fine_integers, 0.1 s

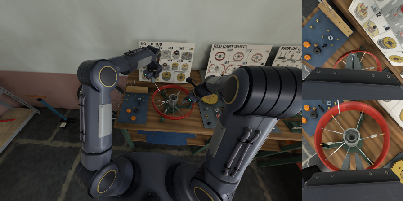R 492 -173 130, 24 33 -91, 83 -56 2, 15. L 608 41 184, 21 -2 -98, 66 -74 16, 2. Base. Head 5 52. Camera 48 6 679, 61 5 -79, 9 -100 0
49185,-17325,12966,-25668,-13628,-5644,1498,60838,4074,18377,28264,10925,2834,195,0,0,0,874,9061

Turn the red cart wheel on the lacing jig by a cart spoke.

50357,-16806,10672,-24828,-14333,-5534,1498,60319,2170,17427,27685,12183,895,0,-2,-15,1,870,9061
